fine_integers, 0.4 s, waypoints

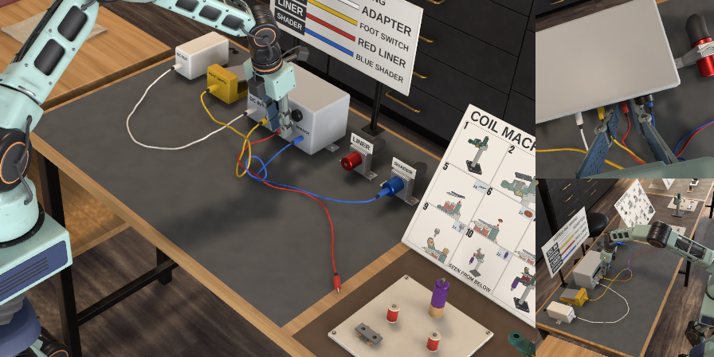R 696 -45 53, 26 -1 -96, -3 -100 0, 26. Base. Camera -510 -1113 1175, 58 53 -62, 70 -72 5
69641,-4536,5332,31102,-451,4164,2582,0,0,0

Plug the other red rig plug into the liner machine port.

66611,-8187,9939,30919,-1950,4164,2583,-3,1,0
